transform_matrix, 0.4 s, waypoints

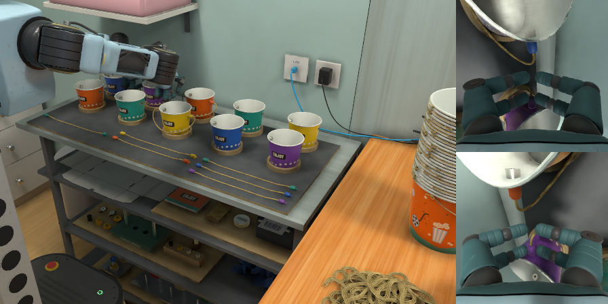R 655 -81 69, 50 10 -86, -86 8 -50, 8, tips 19 -13 108, 19 12 108, -19 13 108, -19 -14 108. L 658 79 77, 53 11 -84, 85 -7 52, 6, tips 19 11 109, 19 -10 108, -19 -12 109, -19 11 108. Base. Camera -575 -1047 707, 75 44 -50, 51 -86 1
right matrix: -0.020 -0.864 0.502 0.655 -0.991 0.082 0.103 -0.081 -0.130 -0.496 -0.858 0.069; gripper: 0.008; thumb: 0.019 -0.013 0.108; index: 0.019 0.012 0.108; middle: -0.019 0.013 0.108; ring: -0.019 -0.014 0.108
left matrix: 0.003 0.850 0.528 0.658 0.991 -0.073 0.112 0.079 0.133 0.523 -0.842 0.077; gripper: 0.006; thumb: 0.019 0.011 0.109; index: 0.019 -0.010 0.108; middle: -0.019 -0.012 0.109; ring: -0.019 0.011 0.108
base: 0.000 0.000 0.000

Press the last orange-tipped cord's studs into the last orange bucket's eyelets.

right matrix: -0.030 -0.843 0.537 0.650 -0.999 0.047 0.018 -0.103 -0.041 -0.536 -0.843 0.089; gripper: 0.018; thumb: 0.019 -0.017 0.109; index: 0.019 0.017 0.109; middle: -0.019 0.018 0.109; ring: -0.019 -0.018 0.109
left matrix: -0.001 0.839 0.544 0.652 0.999 -0.021 0.034 0.084 0.040 0.544 -0.838 0.092; gripper: 0.015; thumb: 0.019 0.016 0.109; index: 0.019 -0.015 0.109; middle: -0.019 -0.015 0.109; ring: -0.019 0.015 0.109
